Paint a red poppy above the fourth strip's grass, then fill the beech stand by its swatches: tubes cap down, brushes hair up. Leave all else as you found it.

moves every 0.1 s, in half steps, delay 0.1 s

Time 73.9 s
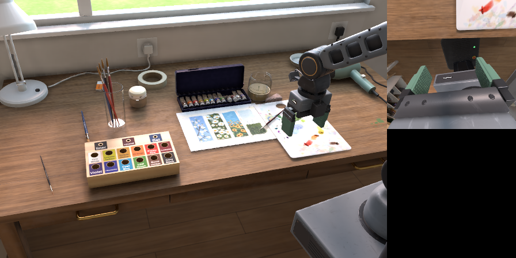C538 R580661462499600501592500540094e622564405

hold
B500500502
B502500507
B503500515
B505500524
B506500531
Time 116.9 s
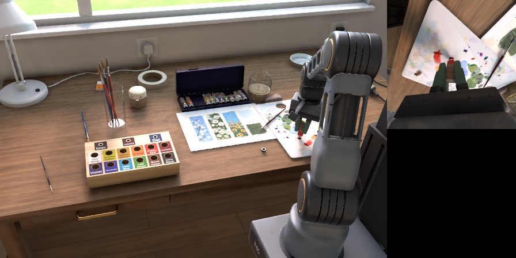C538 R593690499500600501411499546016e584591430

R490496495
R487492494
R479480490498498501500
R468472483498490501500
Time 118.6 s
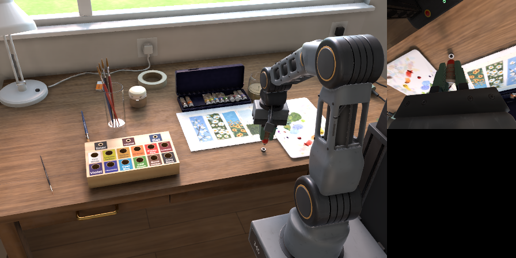C538 R561686483499600500400499502016e577587416

R500516500
R500520500
R500520500
R500516500502502499500
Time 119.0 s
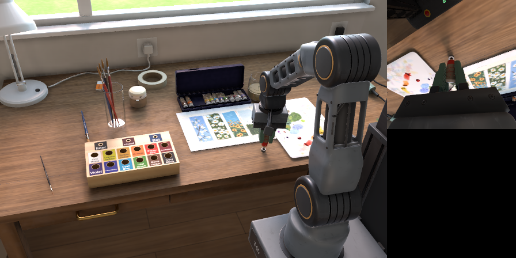C538 R561690484499600500400499502016e576588418

R500512500502508499500
R500510500500518500500
R500506500500550500500
R500504500500586500500
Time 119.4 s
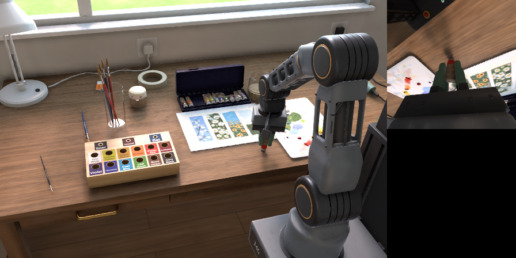C538 R561691484499600500402499519016e576588419

R500506500499604498500
R500506500499608498500
R499506498502608499500
R499506498502608499500
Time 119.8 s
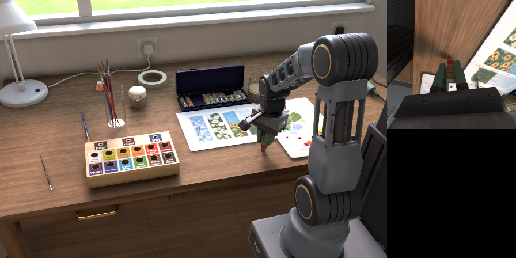C538 R562691484500600501442499582016e576588419

R499506498500608500500
R500506500500608500500
R500506500500608500500
R498506501499608498500
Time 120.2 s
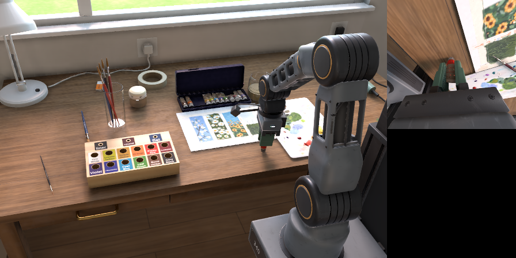C538 R562691483500600501516499599016e576588419

R498506501499608498500
R498506501500608500500
R500506500500608500500
R500506500500608500500
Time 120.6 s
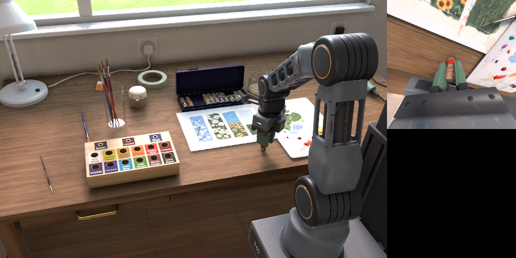C538 R561691484500600500581500559016e576588420

R500506500501608497500
R500506500501608497500
R500506500500608500500
R500506500500608500500
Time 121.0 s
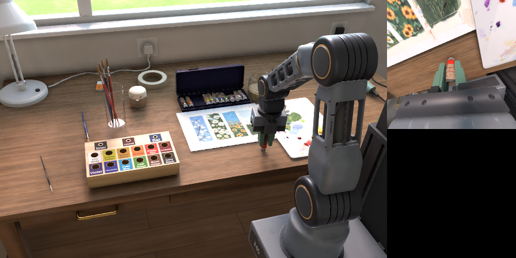C538 R561691484500600500599500485016e576588420

R500506500500608500500
R500506500499608498500
R500506500500608500500
R499506498500608500500
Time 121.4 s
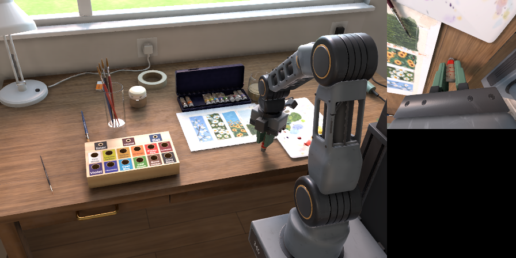C538 R561692484500600500560500420016e576588420

R499506498502608499500
R500508500499608498500
R500508500500608500500
R500508500500608500500
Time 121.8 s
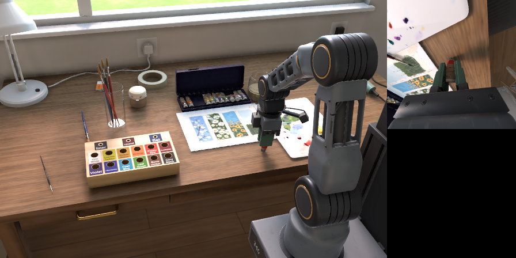C538 R561692484500600500486500401016e576588420

R499506498500608500500
R499508498499606498500
R502508499499596498500
R502506499500582500500
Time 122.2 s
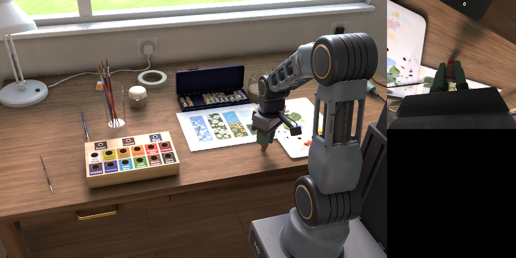C538 R561692484500600500423500436016e576588420

R502506499500550500500
hold
hold
hold
